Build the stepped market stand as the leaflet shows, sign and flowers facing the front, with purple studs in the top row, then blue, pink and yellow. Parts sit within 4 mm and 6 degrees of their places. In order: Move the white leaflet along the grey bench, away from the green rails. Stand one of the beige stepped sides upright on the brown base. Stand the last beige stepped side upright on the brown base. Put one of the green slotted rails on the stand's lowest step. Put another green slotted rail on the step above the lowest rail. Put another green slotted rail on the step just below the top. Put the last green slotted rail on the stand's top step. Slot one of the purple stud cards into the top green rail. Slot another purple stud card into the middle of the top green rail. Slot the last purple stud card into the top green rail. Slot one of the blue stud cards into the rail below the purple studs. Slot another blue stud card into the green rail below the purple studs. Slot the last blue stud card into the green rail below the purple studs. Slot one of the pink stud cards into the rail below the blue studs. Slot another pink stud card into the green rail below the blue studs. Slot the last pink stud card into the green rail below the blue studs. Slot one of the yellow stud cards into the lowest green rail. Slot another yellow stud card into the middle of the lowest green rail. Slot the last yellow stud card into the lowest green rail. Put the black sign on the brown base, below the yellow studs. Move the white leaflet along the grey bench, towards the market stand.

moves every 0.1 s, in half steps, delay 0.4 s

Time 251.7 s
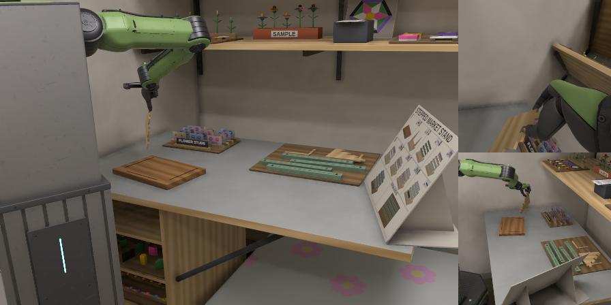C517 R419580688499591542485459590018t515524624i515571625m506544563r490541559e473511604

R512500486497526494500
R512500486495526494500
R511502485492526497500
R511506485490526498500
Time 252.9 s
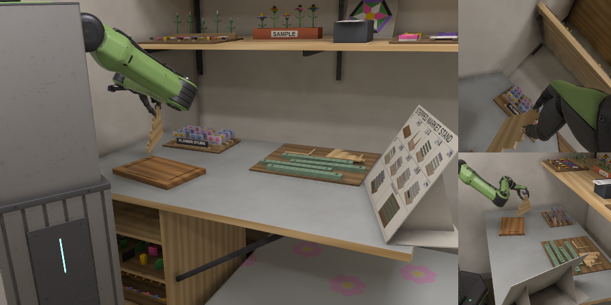C517 R427584677529593521533469589018t515524624i515571625m506544563r490541559e461555594

R482516489480518507500
R481516490480518507500
R481514493483514508500
R483514493487512506500
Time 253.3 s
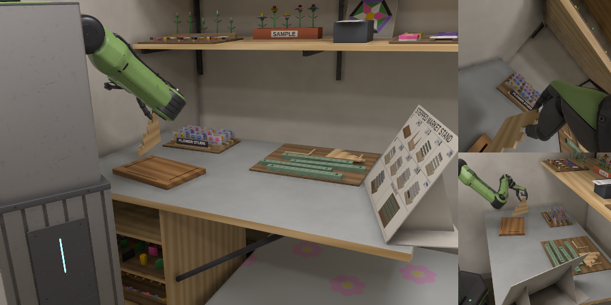C517 R424587673526596504548483586018t515524624i515571625m506544563r490541559e451562597

R489514494488510505500
R492512497490508504500
R493512498494506503500
R496508498496504501500
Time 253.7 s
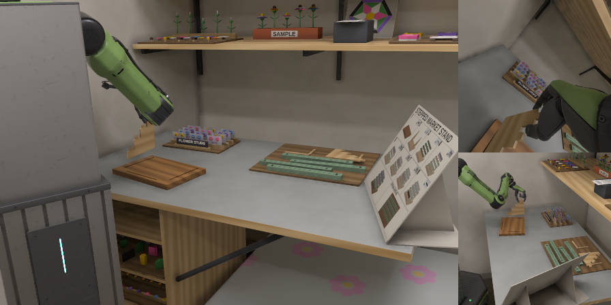C517 R420591671521597488558498581018t515524624i515571625m506544563r490541559e440567600

R499504499
hold
R500500500
hold
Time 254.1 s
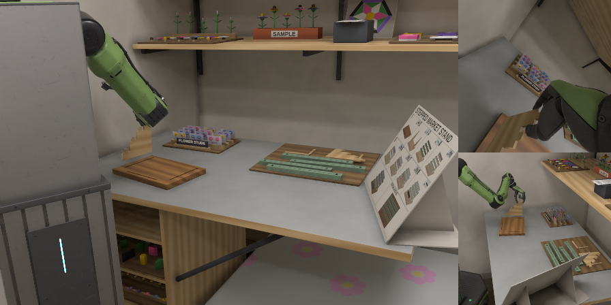C517 R418594670517597481563504578018t515524624i515571625m506544563r490541559e436568602

hold
R504502496499498499500
R507504493497498497500
R506502495
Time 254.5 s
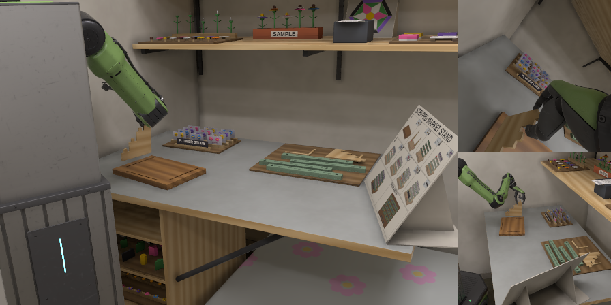C517 R418594669517597480563505577018t515524624i515571625m506544563r490541559e435568602

hold
R500500500
hold
hold
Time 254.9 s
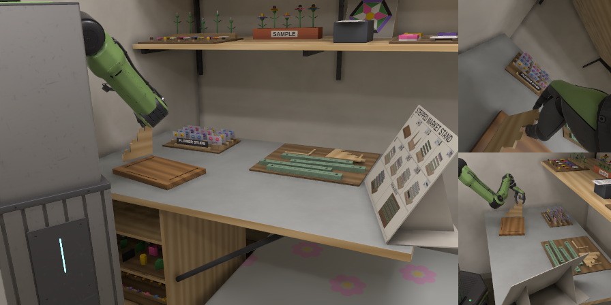C517 R419595669518596479563505578018t515524624i515571625m506544563r490541559e436568602

R501500499500498500500
R501500499499498499500
hold
hold
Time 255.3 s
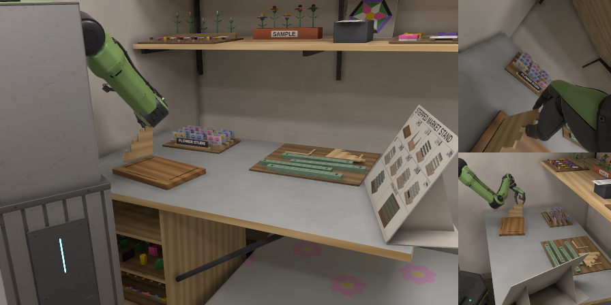C517 R419595669519596479563505578018t515524624i515571625m506544563r490541559e436568601

R499500499
hold
hold
hold
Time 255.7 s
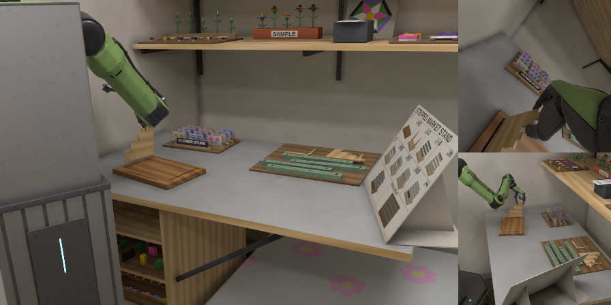C517 R419595668519596479562505578018t515524624i515571625m506544563r490541559e436568601

R500504500e499506501
R500514500e499516501
R500522500e499524501
R500520500e499522501
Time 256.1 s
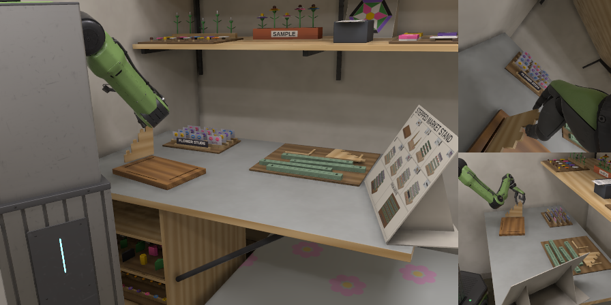C517 R419595668519596479562505578018t515524624i515571625m506544563r490541559e436568601

R500510500
hold
hold
R497500503
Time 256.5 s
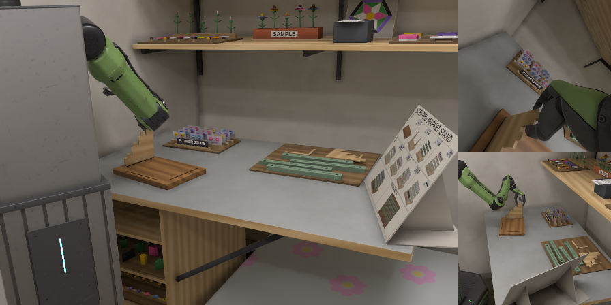C517 R419598668519596479562505578018t515524624i515571625m506544563r490541559e437571601

R497500505501500501500
R496500504504500502500
R494500500504500502500
hold
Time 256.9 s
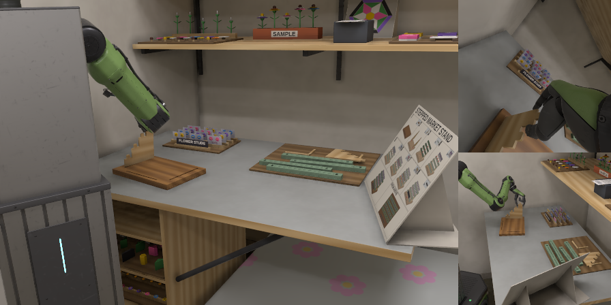C517 R419599668519596479562505578018t515524624i515571625m506544563r490541559e437573601

hold
hold
R497504500
R499512499e500514500
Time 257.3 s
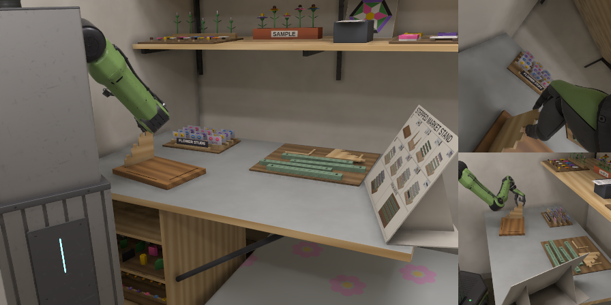C517 R419599669518596481562504578018t515524624i515571625m506544563r490541559e436573601

R500518500e501522501
R500514500e500516500
hold
hold
hold
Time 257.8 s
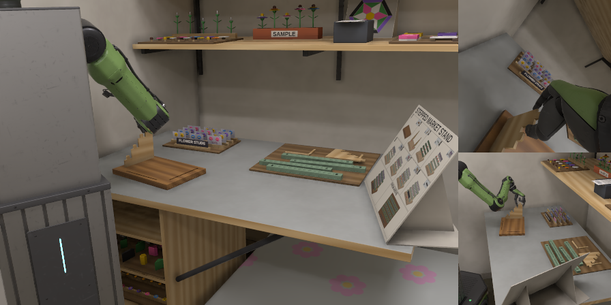C517 R418600669518596481562504578018t515524624i515571625m506544563r490541559e436574601

Rt501507499i501493499r500499501
Rt500502500i500498500r500499500
Rt500499500i500501500r500501500
Rt500498500i500502500r500501499
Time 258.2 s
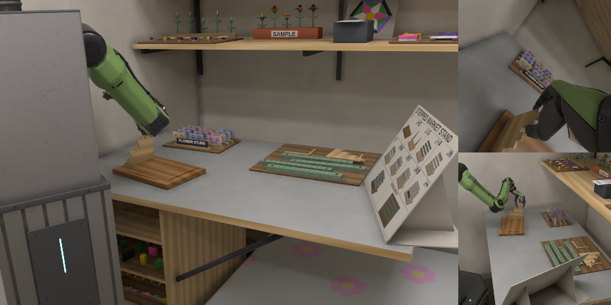C517 R419602669518596481562504578018t515524624i515571625m506544563r490541559e436576601

Rt500497500i500503500
Rt500496500i500504500
Rt500489500i500510500m500499505r500499503
Ri500508500m500500506r500499505
Ri500506500m500500506r500499506
Rm500500506
Rm500499505r500500503
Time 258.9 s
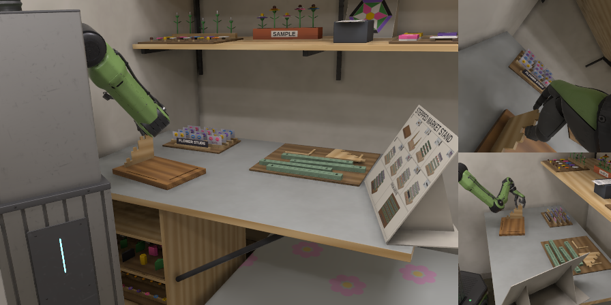C517 R419602669518596481562504578024t515520624i515574625m506544563r490542559e436576601

hold
Rm500500502
hold
hold
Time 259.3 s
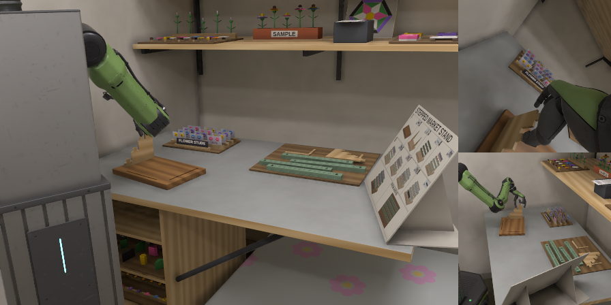C517 R419602669518596481562504578037t515511624i515582625m506544570r490540564e436576601

R500494500
R500482500e500482500
R499466501e500464500
R500456500e500456500
R499458499e501458499
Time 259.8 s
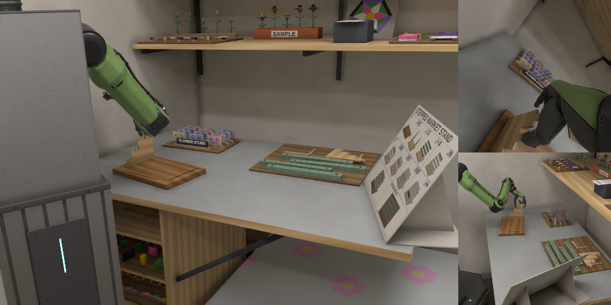C517 R419602669518596481562504578037t515511624i515582625m506543574r490540566e436576601

R500468500e501466499
R500486500e500484497
hold
hold
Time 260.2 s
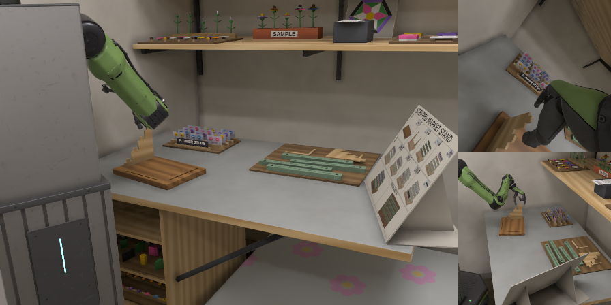C517 R418594669518596481562504578037t515511624i515582625m506544574r490540566e436570601

hold
hold
R500478500507498499500
R500462500511494498500
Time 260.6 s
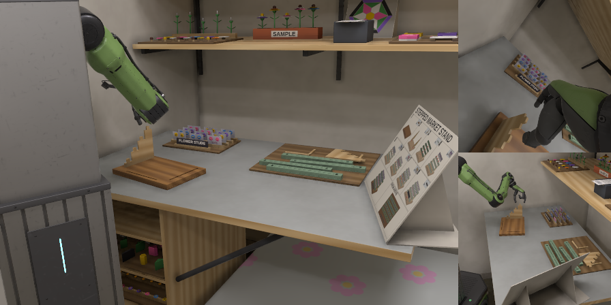C517 R419592669518596481562504578037t515511624i515582625m506544574r490540566e436565601

R500464500509494498500
R499476499506496497500
R499488499
R500496500
R500500500500500500500
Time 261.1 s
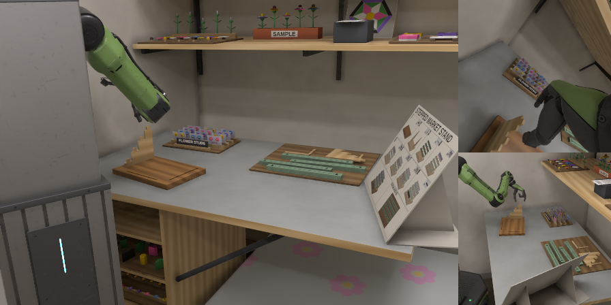C517 R419587669519597486560500580037t515511624i515582625m506544574r490540566e438564601

R500500500
Rt501500500i500501500
Rt516508501i501511500m500500506r500499501
Rt543530493i503529495m498510532r500500518
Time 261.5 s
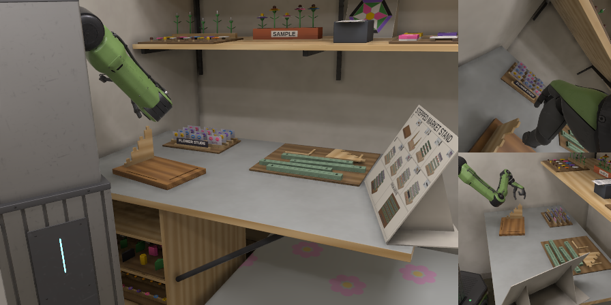C517 R419584669520597489559497581037t515511624i515582625m506544574r490540566e439563602

Rt554554477i507549481m497553551r497523546
Rt538570460i509547475m498598530r494574548
Rt502568454i508529481m500599496r493601515
Rt485545469r495582487
Rt484523484i503505494m501512491r499531486
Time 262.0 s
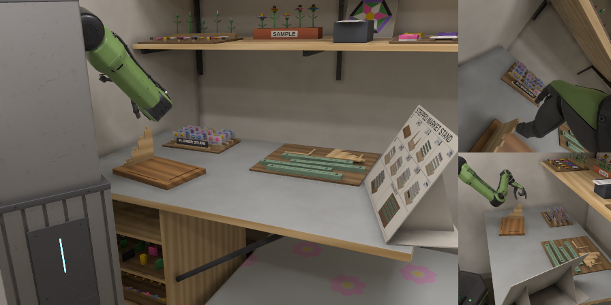C517 R419584669520597489559497581033t544526623i517602623m506546594r490539576e439563602

Rt493504498i498493507m500492506r500504496
Rt497487509i491464524m499456520r501479512
Rt491471514i490429528m500414501r504431510
Rt479459510i494419516m502409465r507407477
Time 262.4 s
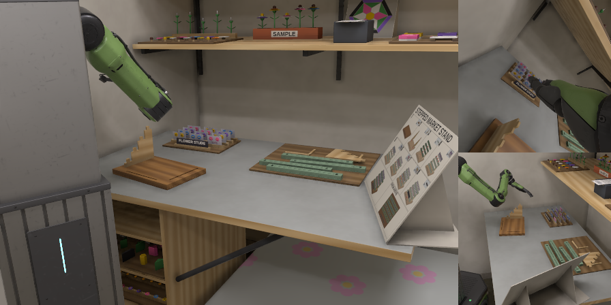C517 R419584669520597489559497581030t561600576i526640601m504650606r482638604e439563602

Rt468454497i499445503m503440451r506426452
Rt476468494i501474497m502480465r504468456
Rt484481494r501495480
Rt494494499m500499495r500499493
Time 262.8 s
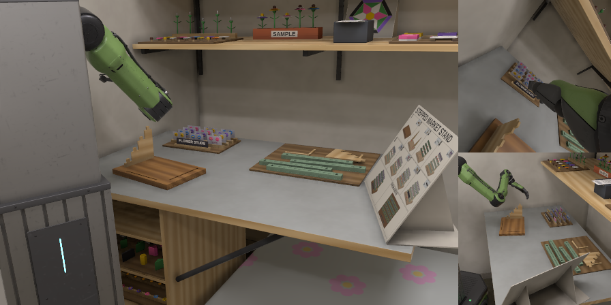C517 R419584669520597489559497581000t552585586i516592627m503582623r485593619e439563602

Rt498498499i500497499r500501495 B499500499
Rt498498499i501496499m500500497 B495500491
B487500477
B478501458
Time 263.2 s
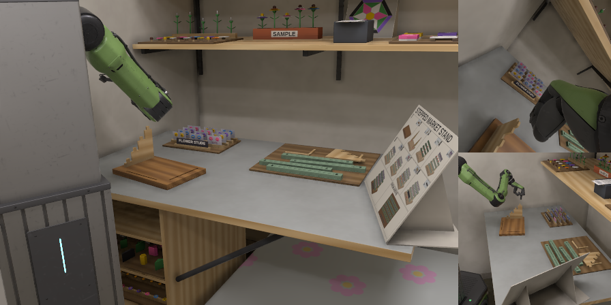C517 R419584669520597489559497581000t523546581i516553626m506543578r490539571e439563601

R506496495 B470502441
B464503430
R503500494 B461503426
B461503426
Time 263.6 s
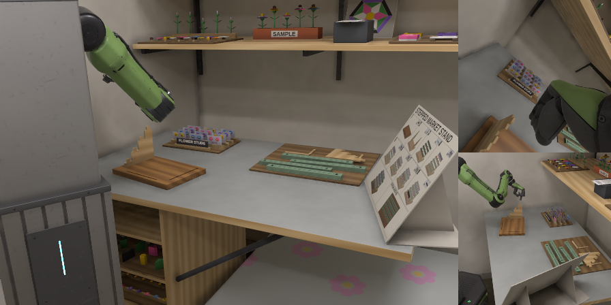C517 R425584665520597488561497579000t521544580i517549625m506543574r490540566e442563598

B462503429
R497498501500500500500 B466503436
B473503448
B481502465
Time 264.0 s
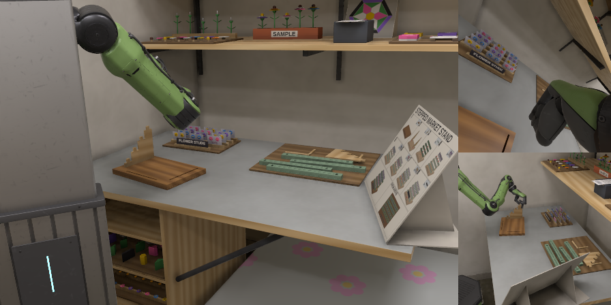C517 R461584639517597484576497565000t521544580i518548625m506543574r490540566e463563572

B490502484
R497502507 B502501490
R497500507 B514501480
R500502504 B524501462
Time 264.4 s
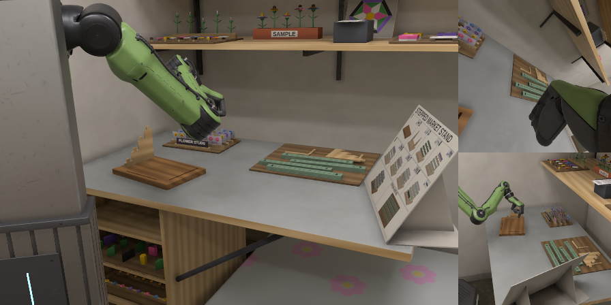C517 R488584610514597482586497551000t521544580i518548625m506543574r490540566e479563543

B531500447
B535500438
B534499439
R500500500 B529500446
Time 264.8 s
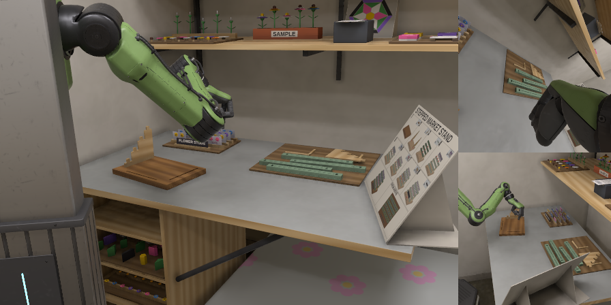C517 R494584608513597481588497546000t521544580i518548625m506543574r490540566e482563538

B521500461
B511501480
B507501502
R496496497 B513501525
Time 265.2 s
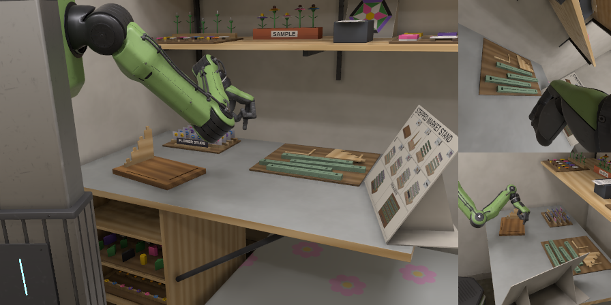C517 R512584603510597479595497531000t521544580i518548625m506543574r490540566e489563536

R495498503500498500500 B523502543
R498504512 B531502553
R500504510 B534502554
R499500502 B532502551
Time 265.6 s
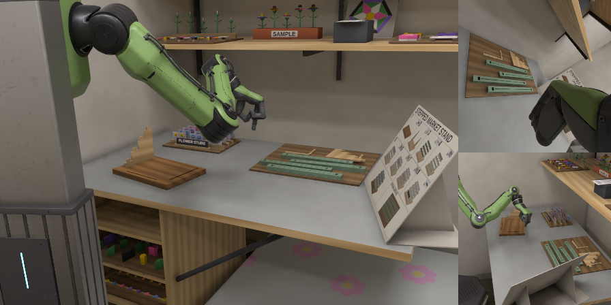C517 R517584603509597479596497527000t521544580i518548625m506543574r490540566e491563536

B526502543
B517501528
hold
R503498493
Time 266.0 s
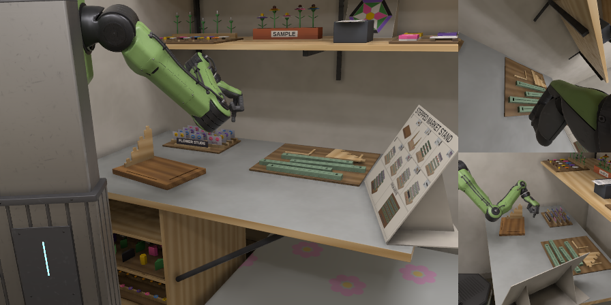C517 R499585638513597480590497544000t521544580i518548625m506543574r490540566e486564563

hold
hold
hold
hold
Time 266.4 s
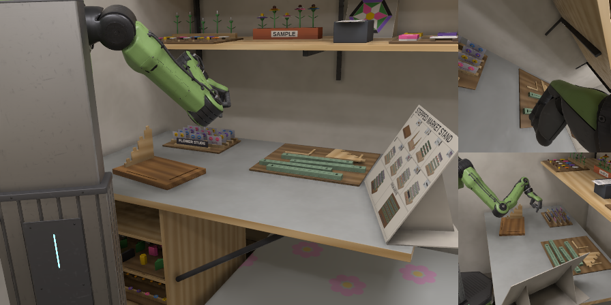C517 R490584651514597481587497549000t521544580i518548625m506543574r490540566e481563580

hold
hold
R500500500
hold
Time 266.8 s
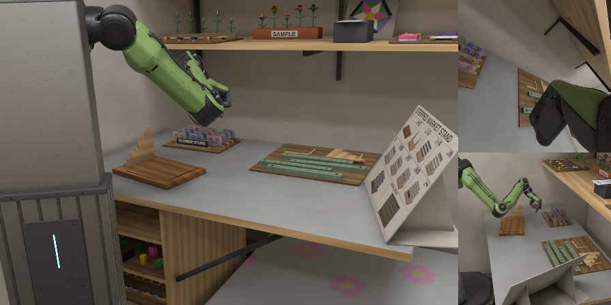C517 R490584650514597481587497550000t521544580i518548625m506543574r490540566e481563579

R501496503501500498500
R512484507507498494500
R527476518512494492500
R546484535513494490500
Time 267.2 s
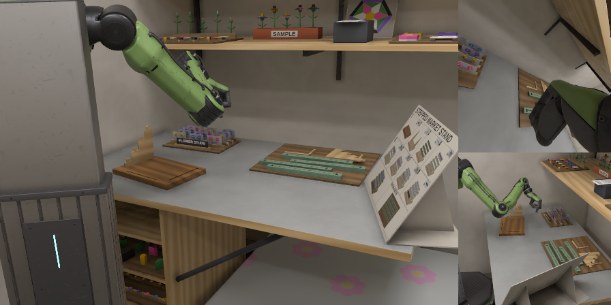C517 R490584650514597481587497550000t521544580i518548625m506543574r490540566e481563580

R563492550515496491500
R579500554515498491500
R592502555516498489500
R600502550517498490500
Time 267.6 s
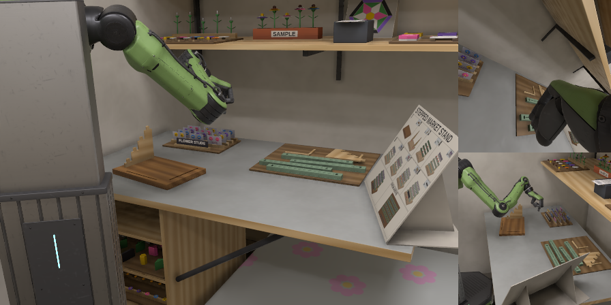C517 R494581653519597487585490552000t521544580i518548625m506543574r490540566e483562579

R603502543517498490500
R605496535516498489500
R605492529516498489500
R609488521518496488500
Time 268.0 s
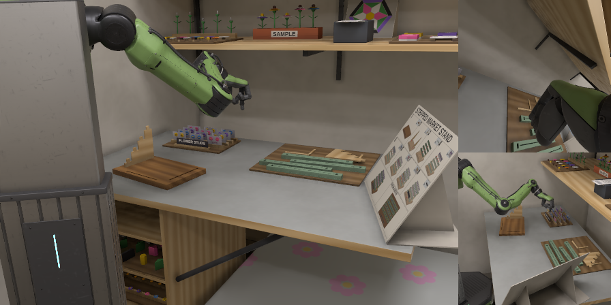C517 R512581666526597498583479551000t521544580i518548625m506543574r490540566e487556581

R612482514518496488500
R611476505516496488500
R606470498516496488500
R595468493516496488500
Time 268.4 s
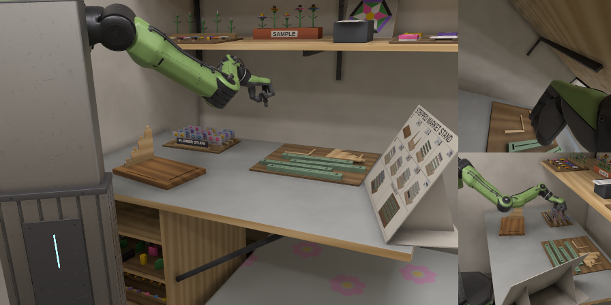C517 R536580674532594509581468550000t521544580i518548625m506543574r490540566e492551582

R579470489514496489500
R560476487510498491500
R540480489507498494500
R518488493
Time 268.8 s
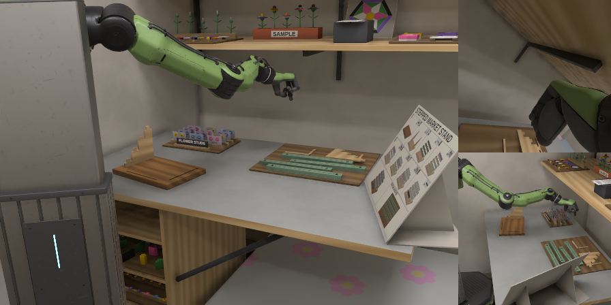C517 R559575675540589521576455547000t521544580i518548625m506543574r490540566e496544583

R506494496503500499500
hold
hold
hold
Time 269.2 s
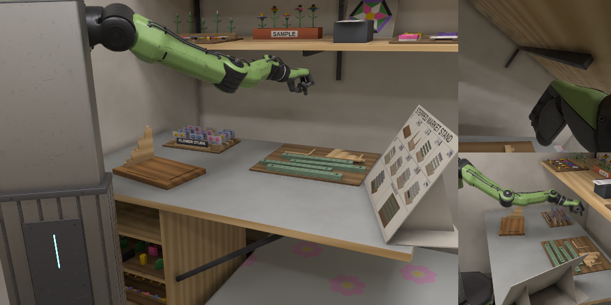C517 R571570674544585528572448546000t521544580i518548625m506543574r490540566e499539583

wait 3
R498500499
R498506499e500506500
R500516500e500516500
R500528500e499528502
R500536500e499536502
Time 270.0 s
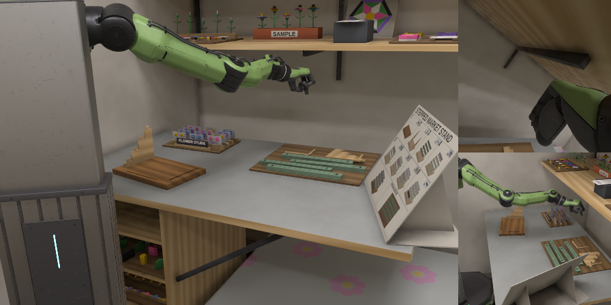C517 R571570674544585528572448545000t521544580i518548625m506543574r490540566e499539582

R500544500e499542502
R500554500e497546503
R497552501e497546503
R497546501e499544502
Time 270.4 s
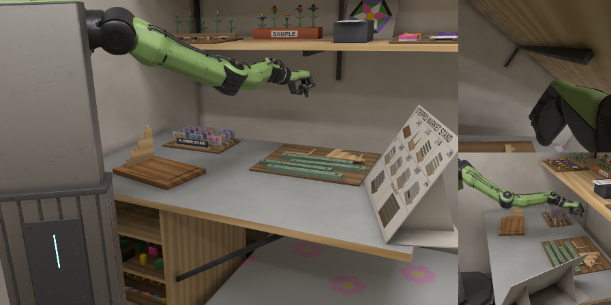C517 R571574673544585528572448545000t521544580i518548625m506543574r490540566e499542582

R500542500e500542500
R500542500e500542500
R500544500e499544502
R500544500e499544502
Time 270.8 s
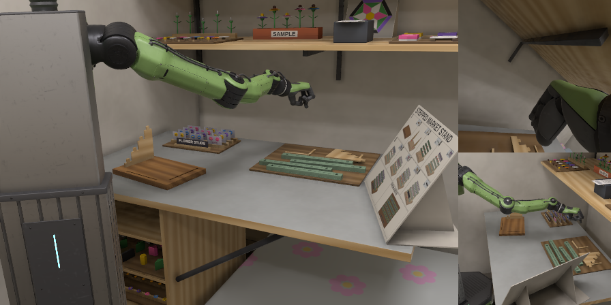C517 R571585673543586528573448545000t521544580i518548625m506543574r490540566e499552582

R500544500e499544502
R500546500e499544502
R498544499e499544502
R497544501e499544502
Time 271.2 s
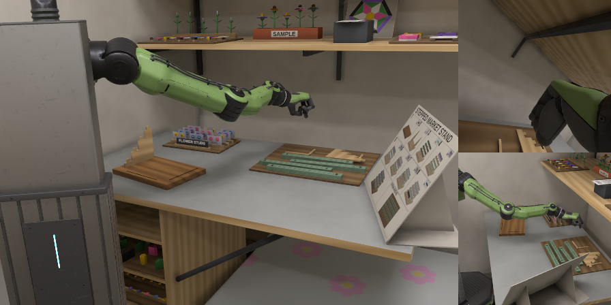C517 R571594673544585528572448545000t521544580i518548625m506543574r490540566e499562582

R500544500e499544502
R500544500e499544502
R500544500e499544502
R500546500e499544502
